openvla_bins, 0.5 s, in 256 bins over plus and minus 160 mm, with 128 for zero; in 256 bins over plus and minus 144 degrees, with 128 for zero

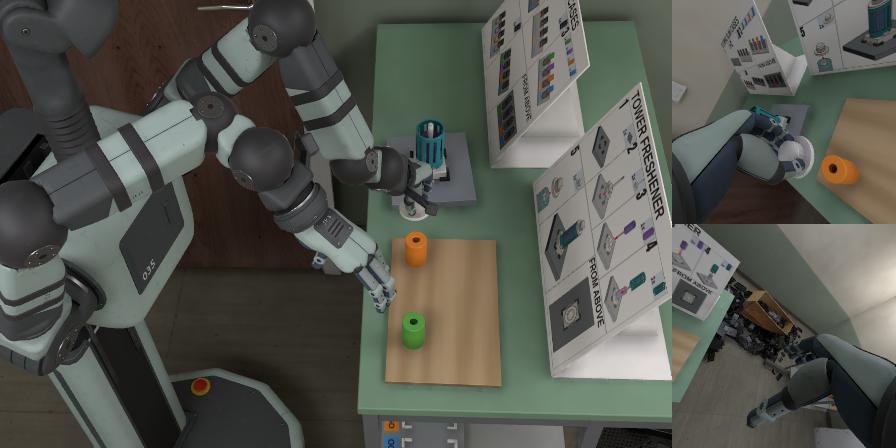R 21 65 1075, 7 63 78, 86 35 -36, 81, tips 13 -10 103, 18 89 104, 3 90 105, -11 90 102. L 139 -37 1518, 6 63 78, -49 70 -52, 24, tips 13 -21 104, 18 -57 105, 3 -58 106, -11 -52 102. Base. Camera 2165, -7 -63 -78

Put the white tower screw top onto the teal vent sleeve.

128 128 128 128 128 128 255 128 128 128 128 128 128 128 128 128 128 128 128 138 74 151 127 117 114 29 129 128 129 128 128 128 128 128 128 128 128 128 128 128 128
